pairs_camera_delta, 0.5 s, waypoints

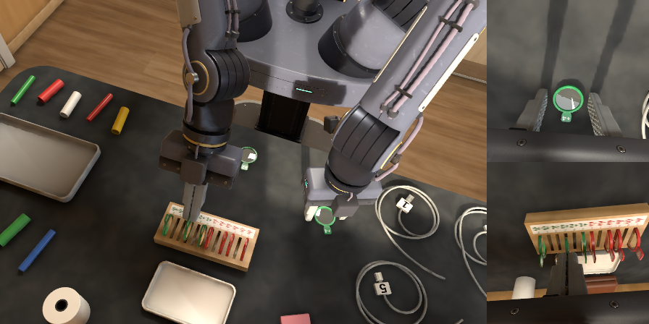R -81 77 643, -20 86 47, 96 28 -10, 1. L 145 89 720, -7 54 84, 100 -2 9, 50. Camera 659, 7 -53 -84

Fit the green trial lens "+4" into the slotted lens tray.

R: position x=-1 y=+3 z=+5 grip=-1 | L: position x=+1 y=+2 z=+1 rotation rx=-0.1 ry=-0.1 rz=+0.0 grip=-20
